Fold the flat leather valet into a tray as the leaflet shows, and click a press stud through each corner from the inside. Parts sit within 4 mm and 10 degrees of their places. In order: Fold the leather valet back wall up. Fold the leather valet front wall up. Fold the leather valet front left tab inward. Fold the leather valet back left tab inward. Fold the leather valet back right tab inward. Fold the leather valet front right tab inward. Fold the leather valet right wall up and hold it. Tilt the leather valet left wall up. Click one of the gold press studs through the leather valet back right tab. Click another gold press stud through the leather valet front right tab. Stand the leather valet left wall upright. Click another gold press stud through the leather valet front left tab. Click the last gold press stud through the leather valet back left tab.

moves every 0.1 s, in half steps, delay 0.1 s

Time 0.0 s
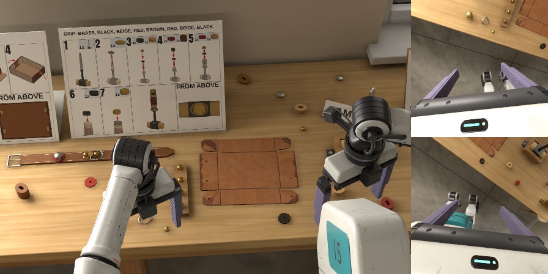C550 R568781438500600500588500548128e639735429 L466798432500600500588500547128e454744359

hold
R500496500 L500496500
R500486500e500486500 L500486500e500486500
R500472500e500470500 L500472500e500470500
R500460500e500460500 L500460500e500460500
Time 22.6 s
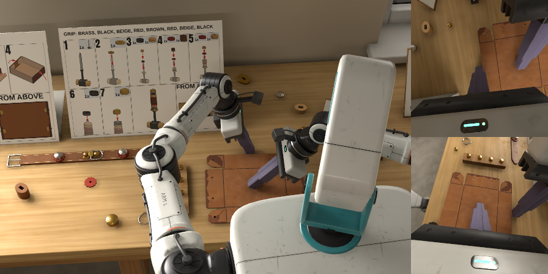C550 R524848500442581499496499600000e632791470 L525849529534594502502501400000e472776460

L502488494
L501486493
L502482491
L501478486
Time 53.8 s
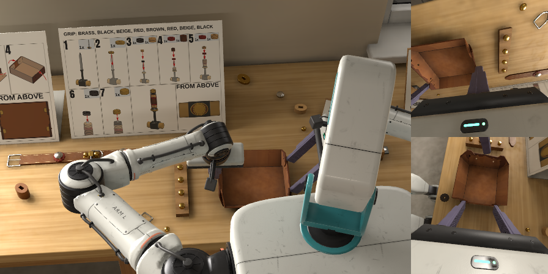C550 R549840502448586499498500600084e650780466 L502838501499594534400500498000e437767442

L486498499501498498500
L469492494504494501525
L458490479512484504500
L452494464522472507500
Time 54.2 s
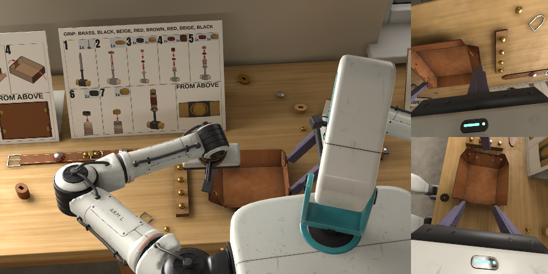C550 R549840502448586499498500600084e650780466 L496836499496592539400499491012e433766438

L454500456529464508500
L456504452533460510500
L456504450533460510500
L459502452531462509500
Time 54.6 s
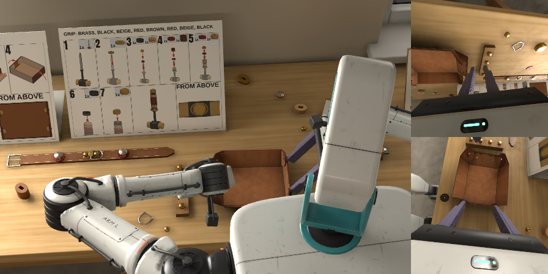C550 R549840502448586499498500600084e650780466 L486837488476579556407498463025e430771433

L469500465524470509500
L482502478515480507500
L490502490506490502500
hold
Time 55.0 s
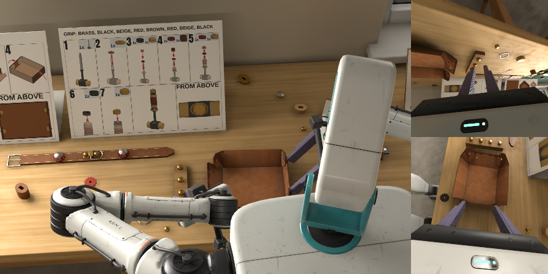C550 R549840502448586499498500600084e650780466 L481837482464571561414501448025e431777434

hold
hold
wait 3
L499504502
hold
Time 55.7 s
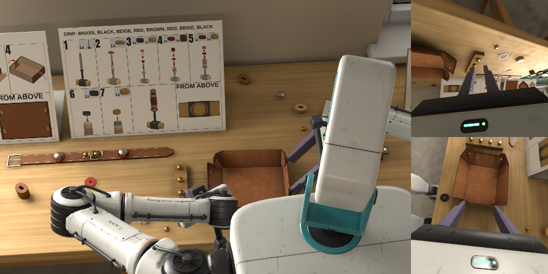C550 R549840502448586499498500600084e650780466 L481837482464571561414501448025e432777434

hold
hold
L497512508500500503500
L493524515
L494530513
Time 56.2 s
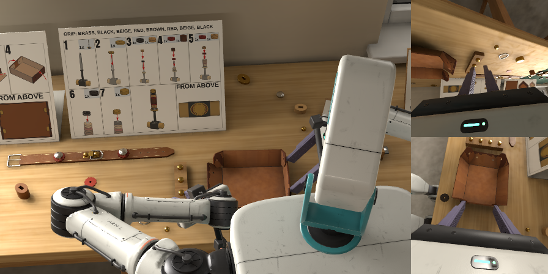C550 R549840502448586499498500600084e650780466 L480838483463570561415500448025e432778434

L497530508
L499522504
L500514503500500500475
hold
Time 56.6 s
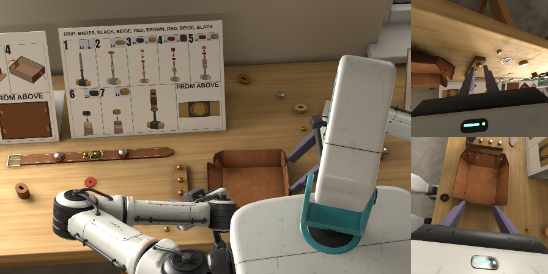C550 R549840502448586499498500600084e650780466 L480844485463570561415500448025e433780434

hold
hold
hold
hold
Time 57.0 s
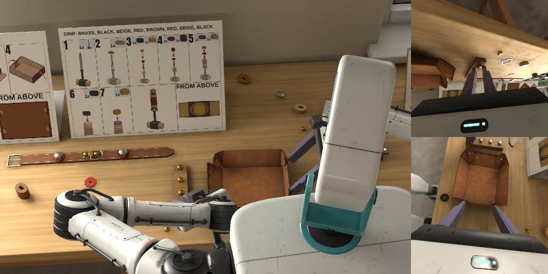C550 R549840502448586499498500600084e650780466 L480844485463570561415500448013e433780434

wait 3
L499498502
L499492502498500499500
L503478502498498496500
L508468506496496492500
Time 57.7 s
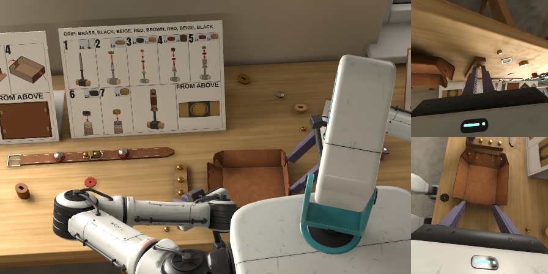C550 R549840502448586499498500600084e650780466 L480843485463571560415500448013e432778434

R501518498 L522470515486488479500
L537478521479478463500
L552484528473472450500
L559486532469468442500e506484512
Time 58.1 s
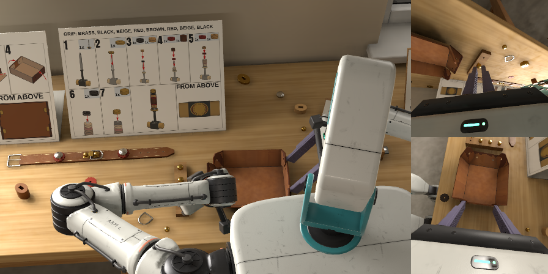C550 R549840502448586499498500600084e650780466 L486836488473584547423510437013e433775436

L564486533469466440500
L566484532469466440500
L568488533469468440500
L571492539470468441500
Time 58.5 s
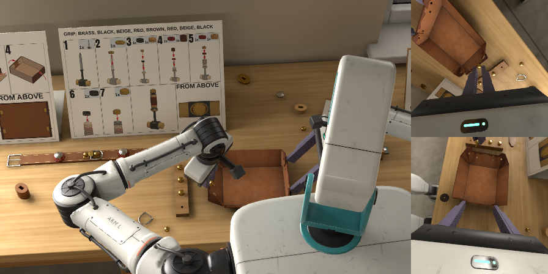C550 R549840502448586499498500600084e650780466 L501833495506598521450521416013e436775439

L573498543470466441500
L576502545469466440500
L575502547469466440500
L574502548471468444500
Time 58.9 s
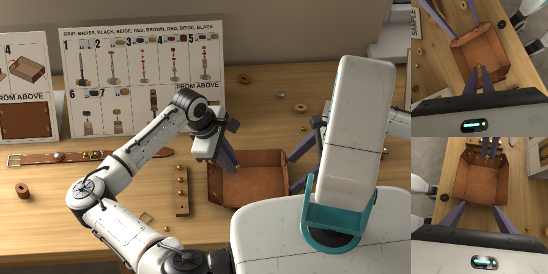C550 R549840502448586499498500600084e650780466 L517832505547588503483513402013e443783443

L570510543478476457500
L567518535487484472500
L554520525494490488500
L539516515
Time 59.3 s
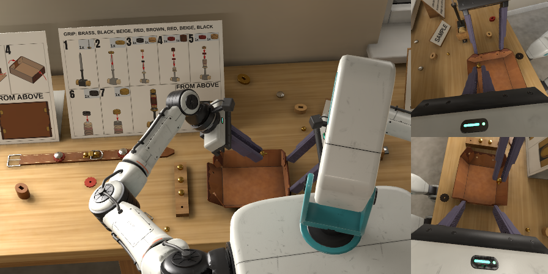C550 R549840502448586499498500600084e650780466 L533834513570571500501500400013e453790446

L521510506e511498509
L506506502e500496503
hold
hold
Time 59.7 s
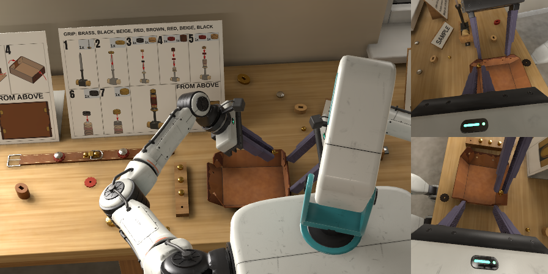C550 R549840502448586499498500600084e650780466 L537835515570571501502500400013e454790447

hold
R498518499 L502520504501502498500
R496518499 L505538504
R496518499 L508536503
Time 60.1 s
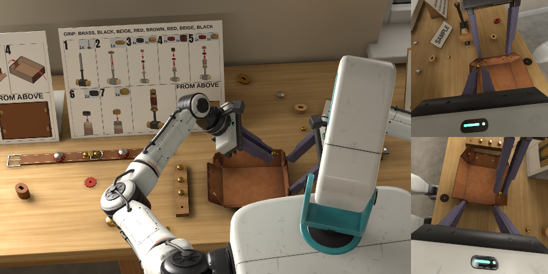C550 R549840502448586499498500600084e649780467 L537839515571571501501500400013e456792447

R497518498 L508524503
L510512503
R501518498 L512504502
L512502502
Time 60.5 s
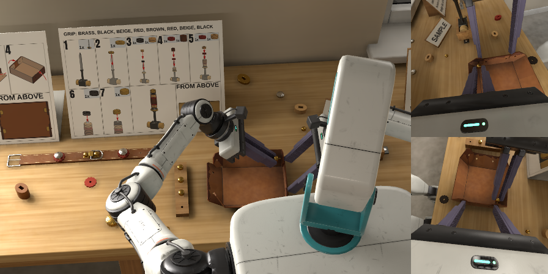C550 R548840502448586499498500600084e649780467 L540842515571571501501501400013e458793448

L512502502
L510504500
hold
L507502501498500499500
L507498501
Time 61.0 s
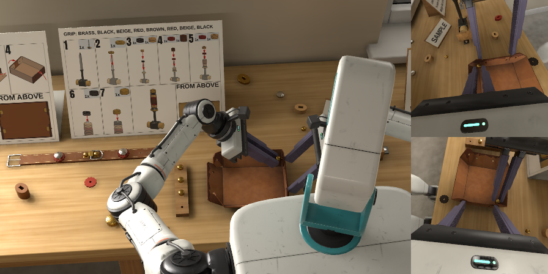C550 R548840502449586499499500600084e649780467 L540842515571571501502501400013e458793448

L510500500
L510502500
hold
hold
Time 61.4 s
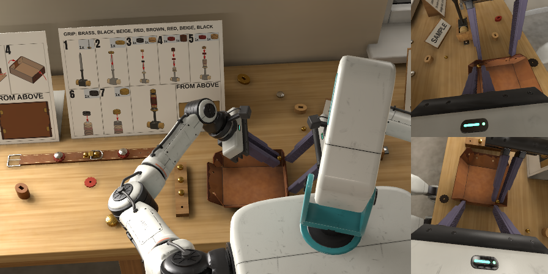C550 R548840502449586499499500600084e649780467 L541842515571571501502500400013e458793448

L503504500
L500504497
L499504492
L500506487
L502506488
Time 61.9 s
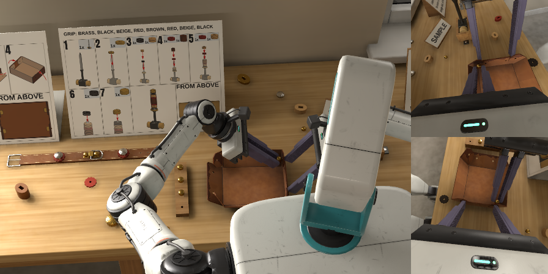C550 R548840502449586499499500600084e649780467 L540842514571571501502500400013e457794447

L502506491
L501506493
L501506493
L501508493
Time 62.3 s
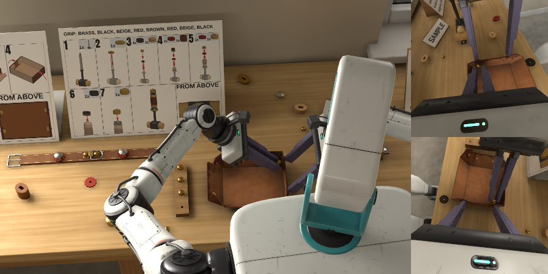C550 R548840502448586499499500600084e649780467 L540843512571570501502500400013e456795446

L501508493
L501508493
L501508493
L501510493
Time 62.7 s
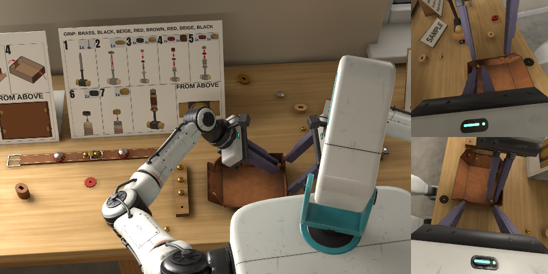C550 R548840502448586499499500600084e649780467 L540844510571570501502500400013e455796444

L499508494
L500506497
hold
L503502502
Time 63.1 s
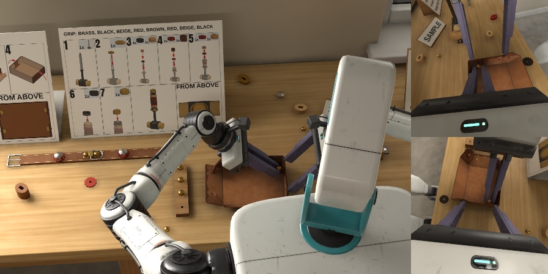C550 R548840502448586499499500600084e649780467 L541845509571570501502500400013e454796444

L506502502
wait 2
L502502501
L500504503
L499504504
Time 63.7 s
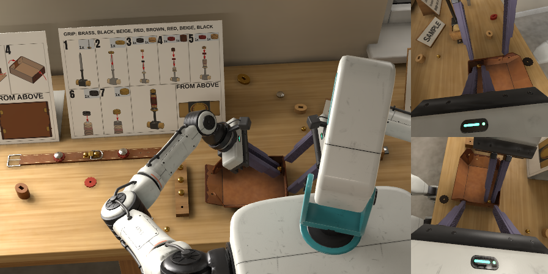C550 R548840502448586499499500600084e649780467 L541845509571570501501500400013e455796444

L501502506
L499500507
L501498506
hold
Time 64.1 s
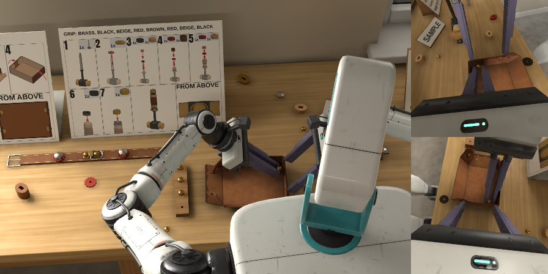C550 R548840502448586499499500600084e649780467 L541845509571570500501500400013e455796444

L502498501
hold
L501500498
L501502498
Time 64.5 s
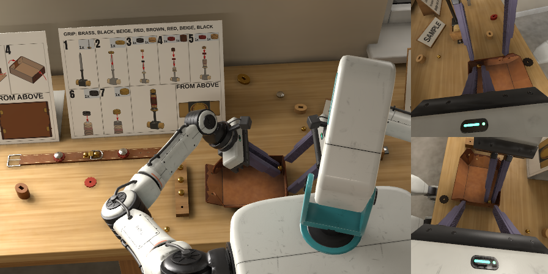C550 R548840502448586499499500600084e649780467 L541845509571571501502500400013e455796444

L501504498
L500506500
L500506503
L500504503
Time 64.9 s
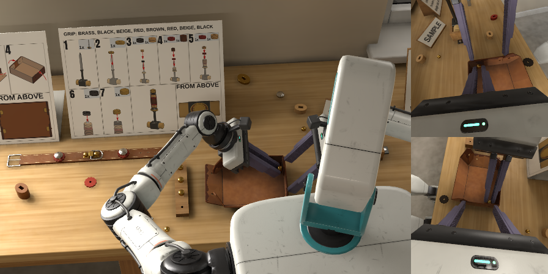C550 R548840502448586499499500600084e649780467 L541845509571570501501500400013e455797444

L502502501e499492504
hold
hold
L500502503
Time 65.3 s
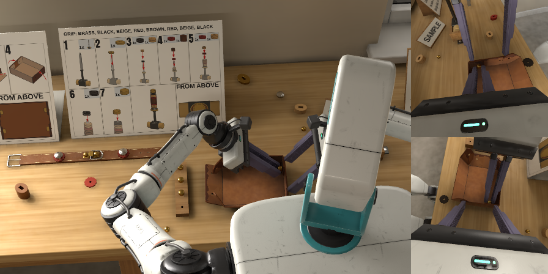C550 R548840502448586499499500600084e649780467 L541845509571570501501500400013e455795445

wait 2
L503502502
R498518499 L506500502
L509500502
R496518499 L512500502
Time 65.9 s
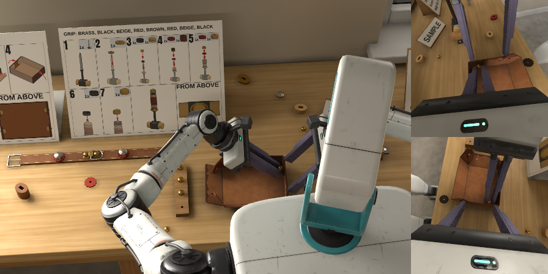C550 R548840502449586499499500600084e649780467 L541845510570571501501500400013e455795445

R494518498 L516500502
L519500502
R491518498 L522500502
hold
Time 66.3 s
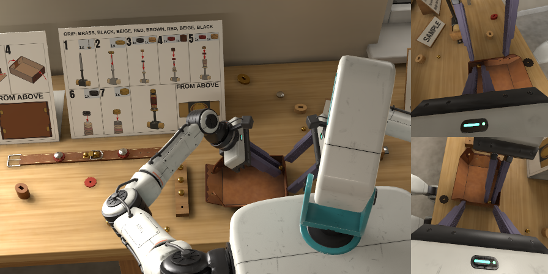C550 R548840502449586500499500600084e648780467 L542845510570572501502500400013e455795445

R492518497 L517500501
R495518496 L509500502
R498518499 L502502501
R501518498 L497502500
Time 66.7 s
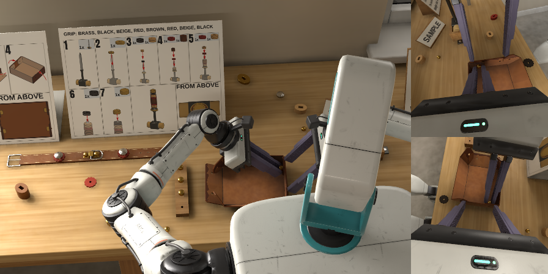C550 R548840502449586500499500600084e649780467 L542845510570571501501500400013e455795445

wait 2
L499502502500500500510
L502502501500500500506
hold
L497500500
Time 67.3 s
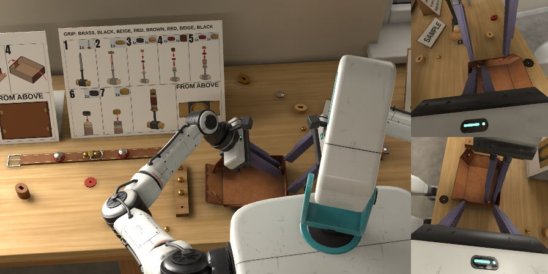C550 R548840502448586500499500600084e649780467 L542845510571571501502500400014e455796445

L481486498
L464470494500502500506
L448456492502504504500
L437450486506506512500
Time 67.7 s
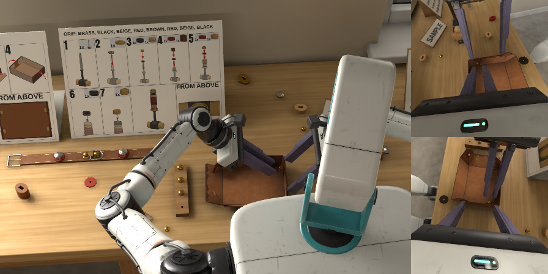C550 R548840502448586500499500600084e649780467 L535839508570572501500501400025e450793443

L432462482515516530500
L433482478524528547500
L433492478529534556500e477442507
L432494479531534560500e479442507
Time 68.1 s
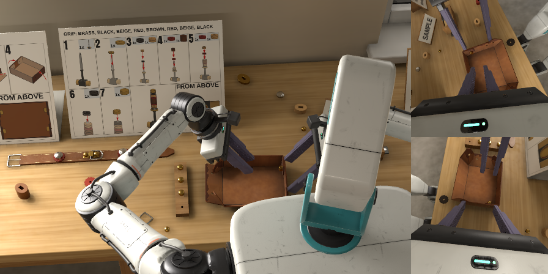C550 R548840502448586499499500600084e649780467 L520833503544589505479516403025e442782442

L431492481531534560500
L431492481530534559500
L428500481530534559500
L427508480531534558500
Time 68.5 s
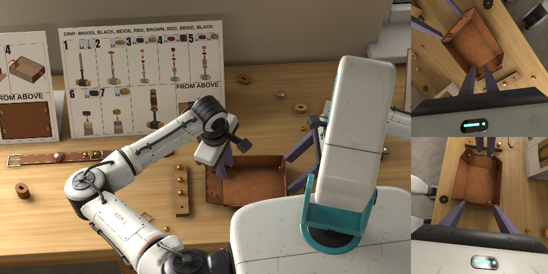C550 R548840502448586500499500600084e649781467 L504832499504597523447522418025e439773442

L425516482532534559500
L425520482531532560500
L434518483526528554500
L446512485522526546500
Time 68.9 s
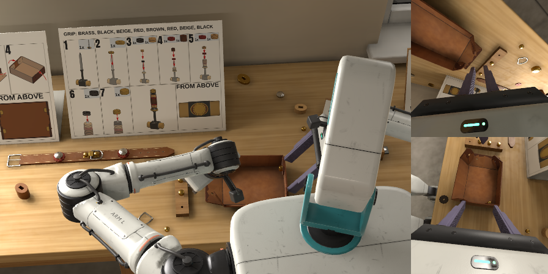C550 R548840502448586499499500600084e649781467 L488835495472583549421510439025e435772439

L459510488518520535500
L472508493513512523500
L486504499506506512500
L494502501
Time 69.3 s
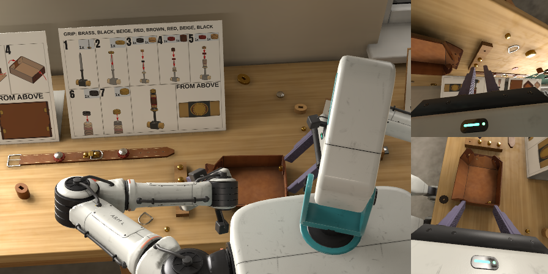C550 R548840502448586499499500600084e649781467 L481837493464571561414500449025e434773437

hold
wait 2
R502518497 L494514508
L487526513
L490532513
